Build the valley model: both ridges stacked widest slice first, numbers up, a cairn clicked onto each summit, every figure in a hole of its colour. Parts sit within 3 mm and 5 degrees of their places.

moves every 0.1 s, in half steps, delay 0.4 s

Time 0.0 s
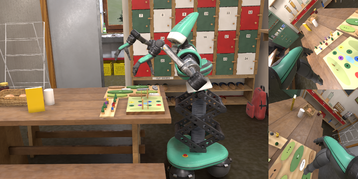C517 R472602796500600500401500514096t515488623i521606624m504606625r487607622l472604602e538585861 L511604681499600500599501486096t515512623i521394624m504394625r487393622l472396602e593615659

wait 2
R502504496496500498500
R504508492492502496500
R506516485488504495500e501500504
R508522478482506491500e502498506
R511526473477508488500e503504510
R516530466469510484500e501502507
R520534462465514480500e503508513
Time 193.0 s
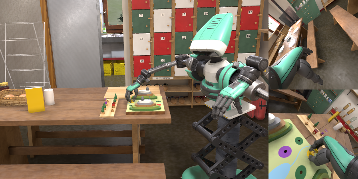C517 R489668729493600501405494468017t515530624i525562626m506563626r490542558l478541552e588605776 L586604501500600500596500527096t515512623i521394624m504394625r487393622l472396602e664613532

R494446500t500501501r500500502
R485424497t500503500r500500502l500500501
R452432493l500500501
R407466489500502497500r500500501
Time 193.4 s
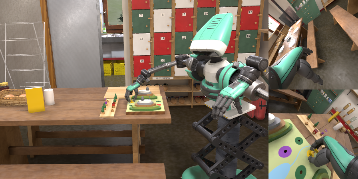C517 R489667729493600501405494468022t515527624i524564626m506564626r490541563l478540556e588605776 L586604501500600500596500527096t515512623i521394624m504394625r487393622l472396602e664613532

R376492486499504496500e383450454
R368500486500506497500l501499501e380446438
R371496486500506500500e390456425
R375496488500504500500e395476413
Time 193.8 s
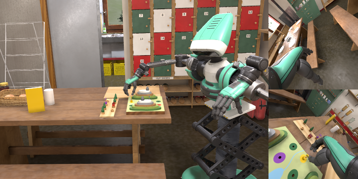C517 R482653728493600501405494469020t515529624i524564626m507564626r490541565l478540558e579601773 L586604501500600500596500527096t515512623i521394624m504394625r487393622l472396602e664613532

R397502490500504500500e416492419
R438516495
R472522500
hold
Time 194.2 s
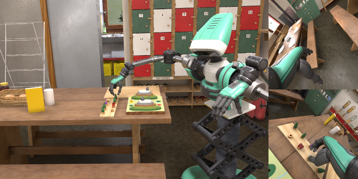C517 R454653725497600500404497472019t515530624i524564626m507564626r490540566l479539559e555592758 L586604501500600500596500527096t515512623i521394624m504394625r487393622l472396602e664613532

R498502501
hold
hold
hold
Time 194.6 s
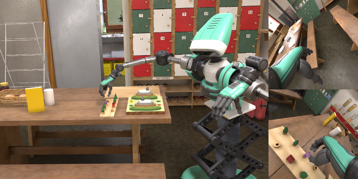C517 R442656724497600500404498473019t515530624i524564626m507564626r490540566l479539560e547593750 L586604501500600500596500527096t515512623i521394624m504394625r487393622l472396602e664613532

hold
hold
hold
R501510502
R500522503
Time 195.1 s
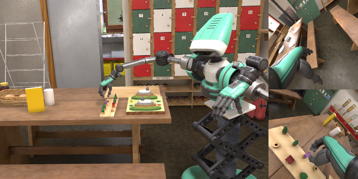C517 R442656724497600501404497473019t515530624i524564626m507564626r490540566l479539560e547593750 L586604501500600500596500527096t515512623i521394624m504394625r487393622l472396602e664613532

R500536503
R500540500
R500536500
R499526498498500501500
R500518500
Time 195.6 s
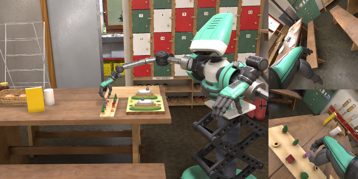C517 R442659724497600501404497473019t515530624i524564626m507564626r490540566l479539560e547595750 L586604501500600500596500527096t515512623i521394624m504394625r487393622l472396602e664613532

R500514500
R500508500
R500502500
hold
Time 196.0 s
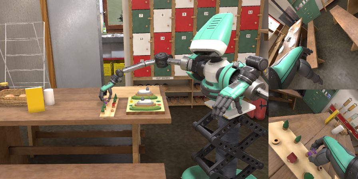C517 R442666724496600500404497473019t515530624i524564626m507564626r490540566l479539560e546598749 L586604501500600500596500527096t515512623i521394624m504394625r487393622l472396602e664613532

hold
Rt500504500i500494499m500494499
R500500500
Rt500504500i500494500m500494500
Rt500504500i500496500m500495500
Rt500501500i499500500m499500500
